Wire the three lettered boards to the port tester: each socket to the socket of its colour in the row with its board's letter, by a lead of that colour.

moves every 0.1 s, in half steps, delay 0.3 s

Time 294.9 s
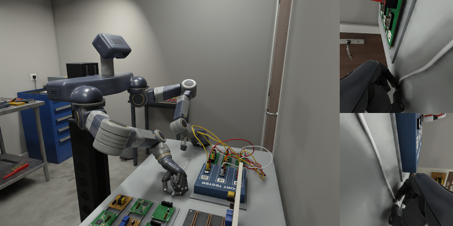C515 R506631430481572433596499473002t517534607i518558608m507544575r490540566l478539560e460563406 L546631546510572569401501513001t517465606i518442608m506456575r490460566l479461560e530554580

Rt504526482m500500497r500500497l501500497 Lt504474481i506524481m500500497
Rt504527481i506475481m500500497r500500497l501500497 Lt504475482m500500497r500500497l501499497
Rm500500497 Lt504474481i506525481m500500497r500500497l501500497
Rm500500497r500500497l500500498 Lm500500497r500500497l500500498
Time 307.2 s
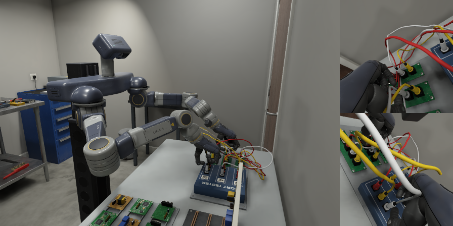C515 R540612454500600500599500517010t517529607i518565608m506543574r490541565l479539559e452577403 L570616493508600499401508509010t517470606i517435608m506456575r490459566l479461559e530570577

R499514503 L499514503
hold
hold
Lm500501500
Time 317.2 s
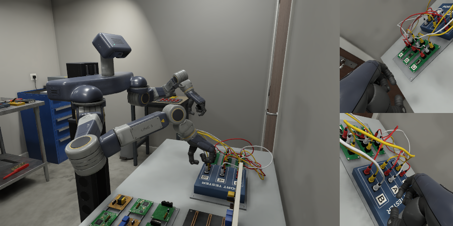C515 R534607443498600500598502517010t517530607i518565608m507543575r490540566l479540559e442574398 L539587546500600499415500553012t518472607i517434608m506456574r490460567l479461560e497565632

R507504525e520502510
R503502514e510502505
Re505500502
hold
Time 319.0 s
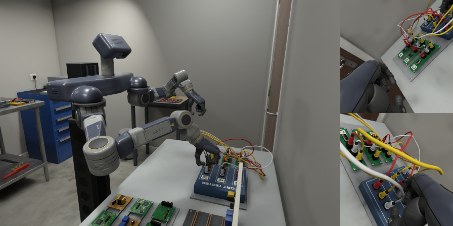C515 R540613454500600500598500518005t517533607i518561608m507543575r490540566l478539560e451577402 L539587547500600499415500553012t518472607i517434608m506456574r490460567l479461560e497566632

R499502498t500503499i500494499
R497506499i500500499
R496514501t500498499i500499499
R496520501t501501499i501496498m500500499
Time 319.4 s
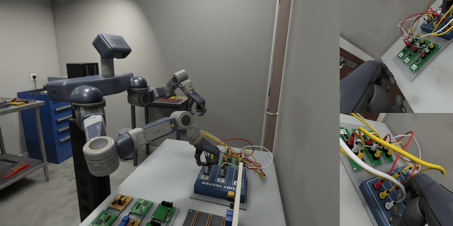C515 R540613454500600500598500518000t517535607i519556609m507543575r490540566l478539560e452577403 L539587547500600499415500553012t518472607i517434608m506456574r490460567l479461560e497566632

R496524499t501504498i501494498m500500497r500500497l501501497
R496532499t501504499i501495499
R496538499m500500497r500500497
R496544499m500500497r500500497l500500498
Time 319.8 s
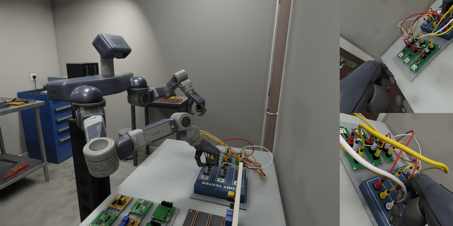C515 R540615454501600500598499518000t517535606i519554606m507543574r490540566l478539560e451578403 L538587547500600499415500553012t518472607i517434608m506456574r490460567l479461560e497566632

R496544499m500500497l500500498
hold
R494542500m500500497r500501498l500501498
hold
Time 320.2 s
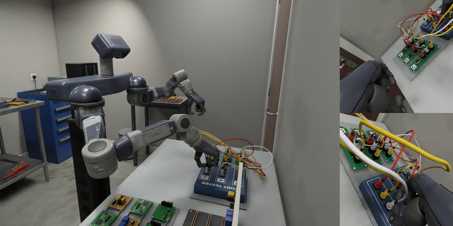C515 R540616454503600501598497518000t517536603i520555605m507544570r490540562l479540556e451579403 L538586547500600499415501553012t518472607i517434608m506456574r490460567l479461560e497566631

R494540500i500493501m500500497r500501497l501501498
R494524500
R494506500m500500497r500501498l500501498e504490501
R494490500e504482499
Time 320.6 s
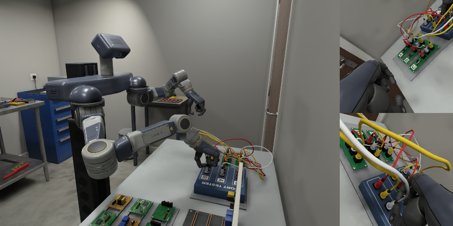C515 R540616454503600501598497518000t517536603i520555605m507544567r490541559l478541554e451580403 L538586547500600499415501553012t518472607i517434608m506456574r490460567l479461560e497566631

R494478500m500501498r499501499e504482499
R492478501r499501499
Rt500504498i501494497
R496494501t500504498r500501499
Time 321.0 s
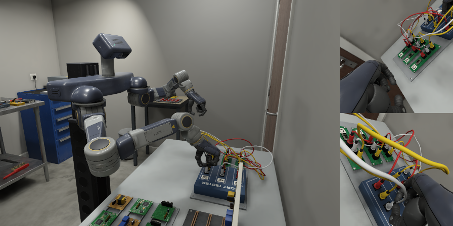C515 R540614454500600500598500518000t517536606i519553608m507544563r490542557l478542551e452577403 L539587547499600499415500553012t518472607i517434608m506456574r490460567l479461560e497566631

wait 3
R498498501t500504498
hold
Ri501494496
hold
hold
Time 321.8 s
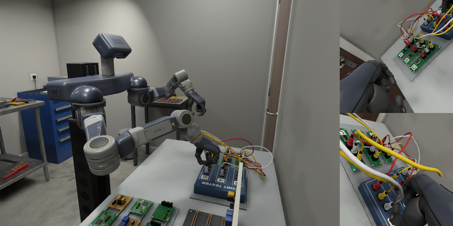C515 R540612454500600500598500518000t518538606i519553609m507545563r490543556l478542551e452576403 L539587547500600499415500553012t518472607i517434608m506456574r490460567l479461560e497565632

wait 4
Rt500501499i501497497m500500501r500500501
Rt500493501i499508499m500500502r500500503l500499501
Rt499485502i498518499m500499507r500498508l500499505
Rt499484502i497520500m499499510r500498508l501498507
Rt499488501m499499508
Rt499494499m500500505r500499503l501499503
Rt500498499i500502500l500500502
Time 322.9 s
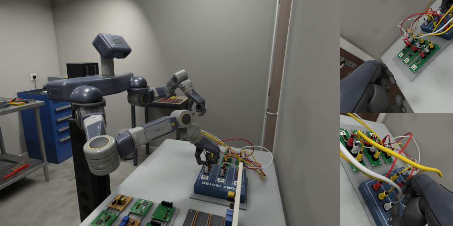C515 R540612454500600500598500518007t517531607i518561608m507544566r490542560l478541553e452576403 L538587547500600499415500553012t518472607i517434608m506456574r490460567l479461560e497566632

Rl500500501
R496496495
R491490488
R486480478
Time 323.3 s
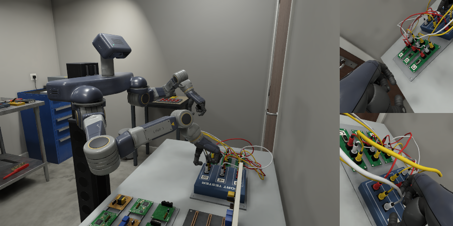C515 R540612454500600500598500518024t516519607i516574608m506543574r490540566l479539559e452576403 L539587547500600499415500553012t518472607i517434608m506456574r490460567l479461560e497566632

R481472471500502500500
R470460458500506500500
R458444447500508500500e452474479
R442436446500512500500
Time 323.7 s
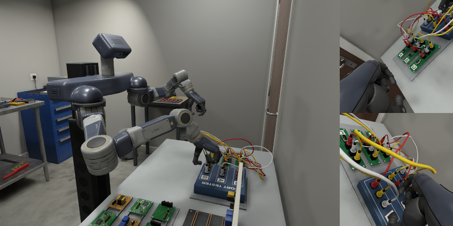C515 R538609451501600500598499518025t517519607i516575608m506543575r490540566l479539559e449575401 L539587547500600499415500553012t518472607i517434608m506456574r490460567l479461560e497566632

R427436452500516500500
R414444463501520502500
R404454475501522502500e419476487
R402464487501522502500
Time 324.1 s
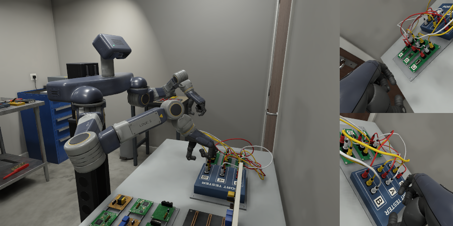C515 R530599441501600500599499512025t517519607i516575608m506543575r490540566l479539559e440571397 L538587547500600499415500553012t518472607i517434608m506456574r490460567l479461560e497566631

R408474493501520502500
R424482496501516502500
R446488498501512502500
R468494501
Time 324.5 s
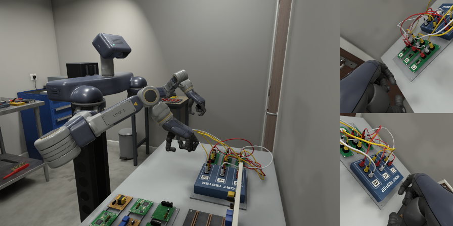C515 R510589435501600500600499496025t517519607i516575608m506543575r490540566l479539559e422566395 L538586547500600499415500553012t518472607i517434608m506456574r490460567l479461560e497565632

R487498500500502500500
hold
hold
hold
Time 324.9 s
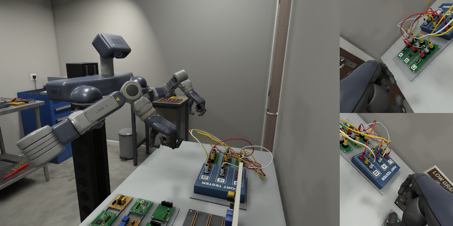C515 R498586434500600500599500487025t517519607i516575608m506543575r490540566l479539559e413566395 L538587547500600499415500553012t518472607i517434608m506456574r490460567l479461560e497566631

hold
hold
R499498503
hold
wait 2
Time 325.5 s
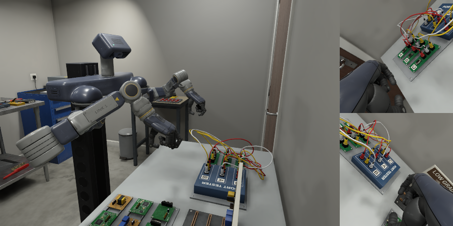C515 R498586434500600500599500487025t517519607i516575608m506543575r490540566l479539559e413566395 L538587547500600499415500553012t518472607i517434608m506456574r490460567l479461560e497566631

hold
hold
hold
hold
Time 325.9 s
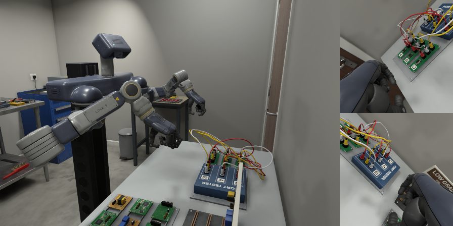C515 R498586434500600500599500487025t517519607i516575608m506543575r490540566l479539559e413566395 L538587547500600499415500553012t518472607i517434608m506456574r490460567l479461560e497566631

hold
hold
hold
hold
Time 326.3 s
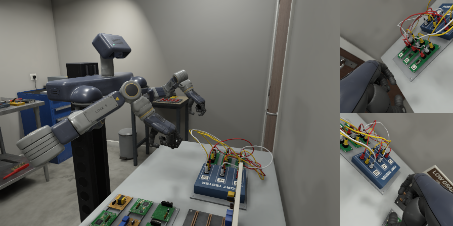C515 R498586434500600500599500487025t517519607i516575608m506543575r490540566l479539559e413566395 L538587547500600499415500553012t518472607i517434608m506456574r490460567l479461560e497566631

done
